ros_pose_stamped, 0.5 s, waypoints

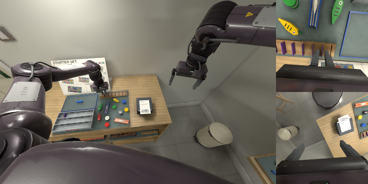R 496 -127 1187, 0 0 -100, 0 100 0, 110. L 533 418 889, 0 0 -100, -34 94 0, 16. Base. Camera 130 19 1552, 59 14 -80, 23 -97 0
right_pose: {position: {x: 0.4963, y: -0.1273, z: 1.1873}, orientation: {x: 0.000, y: -1.000, z: 0.001, w: 0.001}}
right_gripper: {position: 0.1100}
left_pose: {position: {x: 0.5333, y: 0.4180, z: 0.8894}, orientation: {x: -0.172, y: 0.985, z: 0.001, w: 0.000}}
left_gripper: {position: 0.0162}
base: {forward: 0.0000, left: 0.0000, turn_left: 0.000}

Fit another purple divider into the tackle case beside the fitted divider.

right_pose: {position: {x: 0.4960, y: -0.1273, z: 1.1874}, orientation: {x: 0.000, y: -1.000, z: 0.000, w: 0.001}}
left_pose: {position: {x: 0.5332, y: 0.4179, z: 0.8775}, orientation: {x: -0.172, y: 0.985, z: 0.001, w: 0.001}}
left_gripper: {position: 0.0002}
